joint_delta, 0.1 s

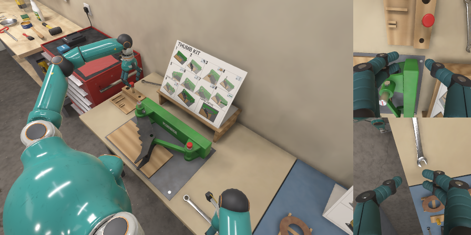R joints 97 120 -81 134 108 -84 44, 277 -401 154, 1 -1 -100, 98 -18 1, 36, tips 0 -27 146, 12 26 147, -12 27 146. L joints 104 72 -83 71 -75 95 20, 545 379 190, 0 0 -100, 100 0 0, 46, tips 0 32 145, 12 -31 147, -12 -31 147. Torso joints 473. Base. Camera 60 -404 900, 48 44 -75, 68 -73 0

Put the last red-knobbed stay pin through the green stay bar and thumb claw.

R500500500499500500500501t500499500i500500500m500500500 L474470495380484496402501t500501500i500500500m500500500 B500500500
